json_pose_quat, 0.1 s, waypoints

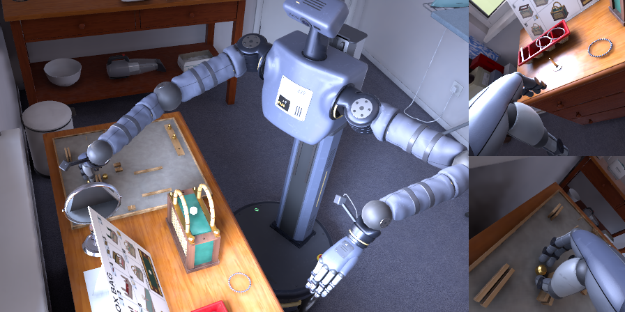R 663 -375 29, 0 0 -100, -25 -97 0, 22, tips 15 29 124, 24 65 125, 6 65 125, -10 40 66, -22 39 59. L 461 420 123, 0 0 -100, -99 17 0, 96, tips 15 12 123, 21 -106 124, 4 -106 125, -13 -107 122, -28 -104 102. Base. Camera 1247 684 1202, -58 -46 -67, -68 73 9
{"right": {"position": [0.663, -0.375, 0.029], "rotation": [0.002, -0.992, 0.125, 0.002], "gripper": 0.022, "thumb": [0.015, 0.029, 0.124], "index": [0.024, 0.065, 0.125], "middle": [0.006, 0.065, 0.125], "ring": [-0.010, 0.040, 0.066], "little": [-0.022, 0.039, 0.059]}, "left": {"position": [0.461, 0.420, 0.123], "rotation": [0.001, -0.644, 0.765, -0.001], "gripper": 0.096, "thumb": [0.015, 0.012, 0.123], "index": [0.021, -0.106, 0.124], "middle": [0.004, -0.106, 0.125], "ring": [-0.013, -0.107, 0.122], "little": [-0.028, -0.104, 0.102]}, "base": [0.000, 0.000, 0.000]}

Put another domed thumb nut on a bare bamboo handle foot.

{"right": {"position": [0.663, -0.375, 0.022], "rotation": [-0.002, -0.993, 0.122, 0.000], "gripper": 0.021, "thumb": [0.014, 0.029, 0.124], "ring": [-0.010, 0.040, 0.065], "little": [-0.021, 0.039, 0.059]}}
